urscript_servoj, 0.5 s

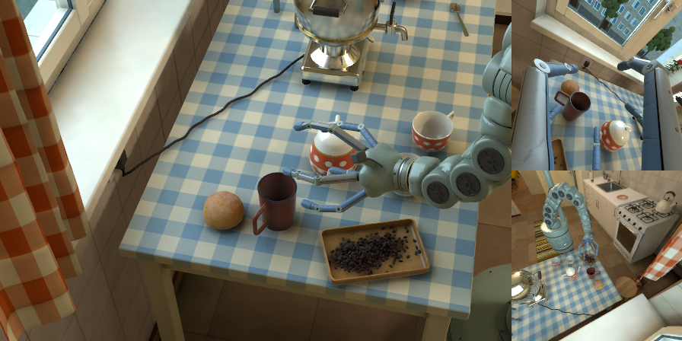R joints -55 15 6 31 74 -25 94, 567 160 230, 86 -38 -35, -49 -82 -30, 133, tips 0 -66 191, 68 -22 191, 40 54 192, -49 68 192, -80 -26 192. Torso joints 137. Camera 426 1165 1327, 16 -65 -74, -98 -19 -4
servoj([-0.9549, 0.2616, 0.1033, 0.5336, 1.2910, -0.4291, 1.6373])
rq_move(69)
set_thumb([0.000, -0.066, 0.191])
set_index([0.068, -0.022, 0.191])
set_middle([0.040, 0.054, 0.192])
set_ring([-0.049, 0.068, 0.192])
set_little([-0.080, -0.026, 0.192])
set_torso([0.137])

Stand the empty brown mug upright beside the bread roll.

halt
